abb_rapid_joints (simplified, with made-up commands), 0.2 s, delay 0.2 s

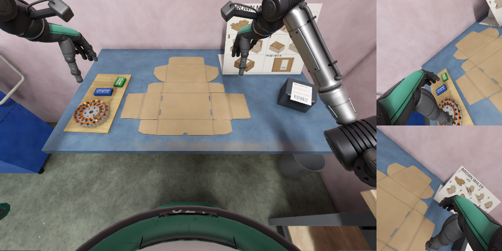R joints 53 30 -32 101 33 -96 34, 567 -170 1035, -3 0 -100, 100 0 -3, 93, tips 15 -7 124, 21 100 125, 4 101 125, -12 102 122, -28 101 104. L joints 39 54 -14 114 52 -92 27, 504 310 1059, -2 0 -100, -100 0 2, 93, tips 15 7 124, 21 -100 125, 4 -101 125, -12 -102 122, -28 -101 104. Torso joints 292. Base. Head 0 52. Camera 105 1 1335, 56 0 -83, 0 -100 0
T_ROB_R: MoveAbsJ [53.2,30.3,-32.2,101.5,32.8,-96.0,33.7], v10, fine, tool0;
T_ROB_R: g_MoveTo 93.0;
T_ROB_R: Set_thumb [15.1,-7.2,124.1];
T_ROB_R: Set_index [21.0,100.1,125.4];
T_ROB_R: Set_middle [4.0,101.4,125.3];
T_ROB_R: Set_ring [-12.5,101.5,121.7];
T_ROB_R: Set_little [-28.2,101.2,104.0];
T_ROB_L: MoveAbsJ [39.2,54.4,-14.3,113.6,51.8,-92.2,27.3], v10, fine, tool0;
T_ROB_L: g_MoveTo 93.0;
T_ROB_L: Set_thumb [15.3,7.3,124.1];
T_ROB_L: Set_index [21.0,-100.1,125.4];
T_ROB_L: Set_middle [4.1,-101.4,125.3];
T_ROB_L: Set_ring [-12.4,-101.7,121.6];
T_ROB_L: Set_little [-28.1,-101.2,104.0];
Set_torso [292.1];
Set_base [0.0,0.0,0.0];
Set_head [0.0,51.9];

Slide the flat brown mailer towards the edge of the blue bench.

T_ROB_R: MoveAbsJ [48.5,29.3,-33.8,85.7,31.6,-81.6,26.9], v400, fine, tool0;
T_ROB_R: g_MoveTo 57.4;
T_ROB_R: Set_thumb [15.1,12.1,124.4];
T_ROB_R: Set_index [21.0,81.5,125.6];
T_ROB_R: Set_middle [4.0,81.7,125.3];
T_ROB_R: Set_ring [-12.5,81.8,121.7];
T_ROB_R: Set_little [-28.0,86.3,109.6];
T_ROB_L: MoveAbsJ [43.3,42.5,-27.0,97.6,40.7,-84.1,25.0], v400, fine, tool0;
T_ROB_L: g_MoveTo 57.4;
T_ROB_L: Set_thumb [15.3,-12.1,124.4];
T_ROB_L: Set_index [21.0,-81.5,125.6];
T_ROB_L: Set_middle [4.1,-81.6,125.3];
T_ROB_L: Set_ring [-12.4,-82.0,121.6];
T_ROB_L: Set_little [-27.0,-86.5,108.8];
Set_base [0.2,-0.1,0.0];
